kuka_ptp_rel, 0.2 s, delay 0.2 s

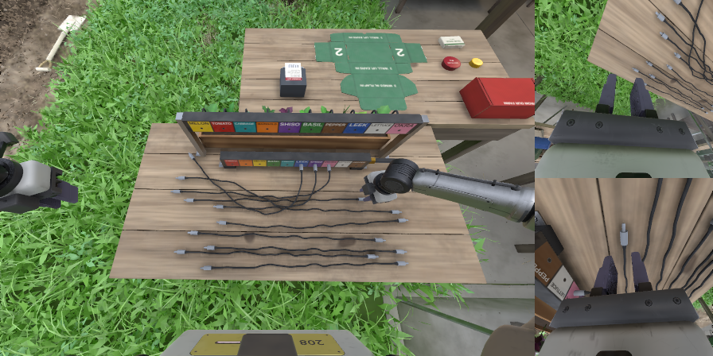R joints 83 64 -121 111 72 -57 134, 411 -361 80, 0 0 -100, -99 -15 0, 25. L joints 106 94 -99 128 93 -96 55, 330 450 333, 0 0 -100, 34 -94 0, 25. Torso joints 416. Base. Head 0 69. Camera 216 0 739, 36 0 -93, 0 -100 0

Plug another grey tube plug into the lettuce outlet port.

R: PTP_REL {A1 -0.50, A2 -0.18, A3 0.10, A4 -0.39, A5 -0.08, A6 0.21, A7 1.29}
